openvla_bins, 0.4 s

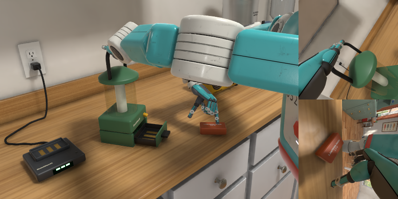R 149 52 718, -19 98 2, 90 19 -38, 47, tips 10 -7 81, 9 69 82, 4 29 49, -6 26 43, -14 26 39. L -68 -84 659, -10 61 79, 29 77 -56, 20, tips 37 -69 49, 18 -97 61, 3 -101 67, -11 -94 65, -26 -82 56. Camera 390, -7 -92 -39

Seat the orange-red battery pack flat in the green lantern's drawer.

149 118 146 117 87 98 189 128 128 128 128 128 128 128 128 128 128 128 128 128 128 128 128 128 128 128 128 128 19 128 128 128 128 128 128 128 128 128 128 127 127 128 128 128
